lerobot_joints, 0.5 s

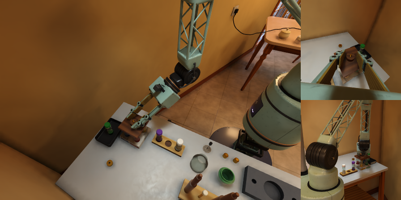R joints -25 50 133 151 57 -2, 684 450 151, 47 66 -59, 81 -58 0, 50. Torso joints 153. Camera 416 755 771, 32 -56 -76, -88 -47 -2
{"j1.pos": -24.7, "j2.pos": 50.1, "j3.pos": 133.2, "j4.pos": 151.3, "j5.pos": 56.8, "j6.pos": -1.8, "grip.pos": 29, "t1.pos": 152.5}

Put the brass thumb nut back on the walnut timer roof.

{"j1.pos": -24.5, "j2.pos": 48.5, "j3.pos": 133.4, "j4.pos": 150.2, "j5.pos": 55.8, "j6.pos": -1.0, "grip.pos": 29, "t1.pos": 152.6}
